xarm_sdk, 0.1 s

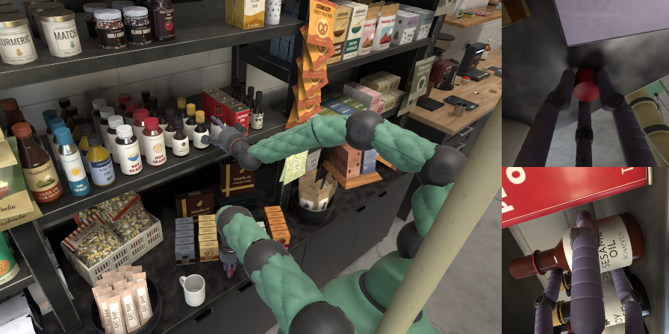R 771 -91 587, 98 -17 -9, -14 -29 -95, 67. L 582 -21 23, 0 0 -100, -18 -98 0, 29. Camera -100 497 1203, 60 -53 -60, -63 -78 5
right.set_servo_cartesian([771.4, -91.4, 587.3, -95.5, -17.7, -98.1])
right.set_gripper_position(555)
left.set_servo_cartesian([582.3, -20.6, 22.7, 180.0, -0.2, -10.3])
left.set_gripper_position(238)

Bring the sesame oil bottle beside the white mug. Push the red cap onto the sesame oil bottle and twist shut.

right.set_servo_cartesian([771.8, -91.1, 587.6, -95.6, -17.6, -98.0])
right.set_gripper_position(477)
left.set_servo_cartesian([582.8, -21.0, 22.1, 180.0, -0.1, -10.2])
left.set_gripper_position(0)
